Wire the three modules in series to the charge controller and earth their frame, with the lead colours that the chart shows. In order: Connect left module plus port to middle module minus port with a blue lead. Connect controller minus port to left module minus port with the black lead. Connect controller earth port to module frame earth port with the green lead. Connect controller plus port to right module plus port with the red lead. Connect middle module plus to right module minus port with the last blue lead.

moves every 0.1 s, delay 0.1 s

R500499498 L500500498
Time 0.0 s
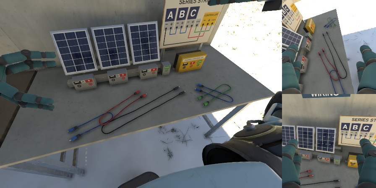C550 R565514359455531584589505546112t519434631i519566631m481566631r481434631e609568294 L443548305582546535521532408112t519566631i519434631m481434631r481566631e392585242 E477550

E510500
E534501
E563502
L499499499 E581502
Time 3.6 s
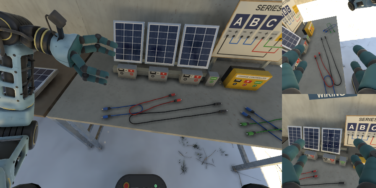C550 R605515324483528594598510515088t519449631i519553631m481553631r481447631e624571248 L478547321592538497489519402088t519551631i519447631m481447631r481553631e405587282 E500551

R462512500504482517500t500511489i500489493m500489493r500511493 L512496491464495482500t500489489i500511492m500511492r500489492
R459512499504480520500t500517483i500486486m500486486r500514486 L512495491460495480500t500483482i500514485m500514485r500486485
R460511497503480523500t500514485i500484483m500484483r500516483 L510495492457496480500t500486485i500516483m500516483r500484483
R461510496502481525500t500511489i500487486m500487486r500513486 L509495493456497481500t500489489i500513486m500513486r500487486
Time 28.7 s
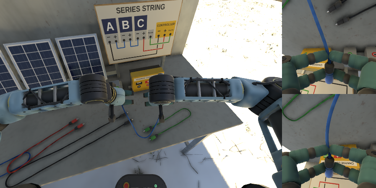C550 R521602328512587549401513500000t519493607i519508607m481512607r481488607e590560297 L481602328520586547402520506000t518507607i519492607m481489607r481513607e396565286 E500551

B500504501
B499504501
Rt500516485 B499505502
L501499498 B500506502
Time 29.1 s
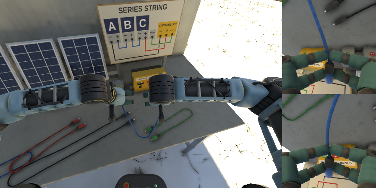C551 R521602328512587549401513500000t519493606i519508607m481512607r481488607e591560297 L481602328520586547402520506000t518507607i519492607m481489607r481513607e396565286 E500551

B500506502
B500506502
B500507502
B499508502
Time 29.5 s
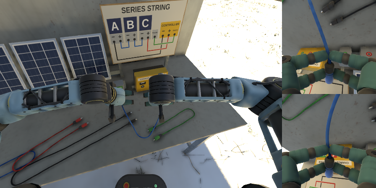C550 R521602328512587549401513500000t519493606i519508607m481512607r481488607e591560297 L481602328520586547402520506000t518507607i519492607m481489607r481513607e396565286 E500551

B499508503
Ri500477473 B499508503
B500509503
B500509503
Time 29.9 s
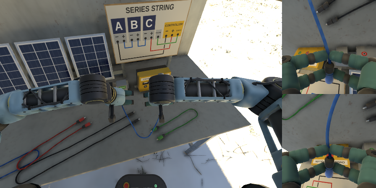C550 R521602328512587549401513500000t519493606i519508607m481512607r481488607e590560297 L481602328520586547402520506000t518507607i519492607m481489607r481513607e396565286 E500551

R500500500 B500510503
B499510503
B499510503
B499510503
